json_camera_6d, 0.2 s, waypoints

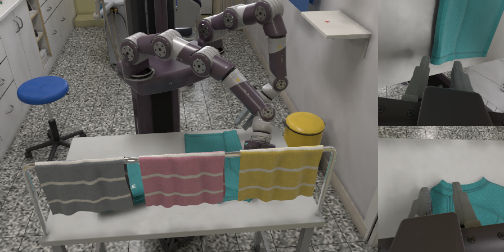R 219 175 1202, -18 97 -15, -95 -21 -25, 35. L 218 -8 1487, -60 75 29, -78 -47 -41, 34. Base. Camera 1696, -1 -82 -57
{"right": {"position": [0.219, 0.175, 1.202], "rotation": [0.273, -0.100, -0.957, -0.946, -0.211, -0.248], "gripper": 0.035}, "left": {"position": [0.218, -0.008, 1.487], "rotation": [0.168, 0.469, -0.867, -0.782, -0.472, -0.407], "gripper": 0.034}, "base": [0.000, 0.000, 0.000]}

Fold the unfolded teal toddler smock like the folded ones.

{"right": {"position": [0.211, 0.152, 1.190], "rotation": [0.225, -0.083, -0.971, -0.965, -0.158, -0.210], "gripper": 0.041}, "left": {"position": [0.226, -0.023, 1.478], "rotation": [0.153, 0.469, -0.870, -0.840, -0.402, -0.365], "gripper": 0.041}, "base": [0.000, 0.000, 0.000]}
